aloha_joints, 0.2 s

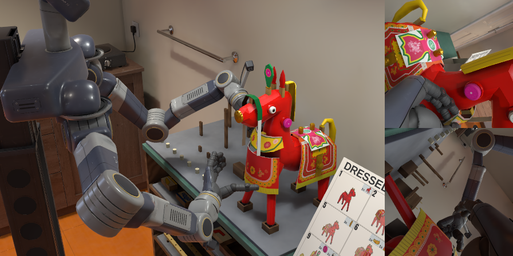R joints 80 86 -136 105 -135 -53 102, 461 -200 185, 94 29 17, -29 96 -2, 96, tips 15 -30 112, 21 123 113, 4 124 114, -13 124 110, -29 120 90. L joints 1 48 -22 76 76 -73 61, 528 -120 274, -43 -90 -4, -81 37 45, 8, tips 15 -35 124, 24 -58 126, 7 -58 125, -10 -40 63, -22 -40 56. Torso joints 511. Base. Camera 134 -1200 832, 18 88 -44, 98 -21 -4
[0.016, 0.834, -0.388, 1.322, 1.320, -1.267, 1.060, 0.09, 0.015, -0.035, 0.124, 0.024, -0.058, 0.126, 0.007, -0.058, 0.125, -0.010, -0.040, 0.063, -0.022, -0.040, 0.056, 1.402, 1.499, -2.371, 1.826, -2.365, -0.929, 1.779, 1.00, 0.015, -0.030, 0.112, 0.021, 0.123, 0.113, 0.004, 0.124, 0.114, -0.013, 0.124, 0.110, -0.029, 0.120, 0.090, 0.511, 0.000, 0.000, 0.000]

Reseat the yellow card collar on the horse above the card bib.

[0.044, 0.844, -0.373, 1.303, 1.342, -1.300, 1.034, 0.09, 0.015, -0.036, 0.124, 0.024, -0.059, 0.126, 0.007, -0.058, 0.125, -0.010, -0.040, 0.065, -0.022, -0.040, 0.057, 1.402, 1.499, -2.371, 1.826, -2.365, -0.929, 1.778, 1.00, 0.014, -0.030, 0.112, 0.021, 0.123, 0.112, 0.004, 0.124, 0.114, -0.013, 0.124, 0.110, -0.029, 0.120, 0.090, 0.511, 0.000, 0.000, 0.000]
